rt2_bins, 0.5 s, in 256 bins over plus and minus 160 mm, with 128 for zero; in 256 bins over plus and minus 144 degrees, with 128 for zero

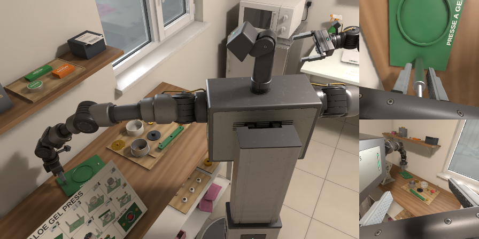R 374 -234 556, -4 99 -15, 92 10 38, 110. L 99 890 79, 0 0 -100, -80 -60 0, 30. Base. Camera -723 218 1156, 74 6 -66, 2 -100 -7

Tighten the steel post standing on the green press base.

0 128 128 128 128 128 128 0 128 128 129 128 128 184 184 128 128 128
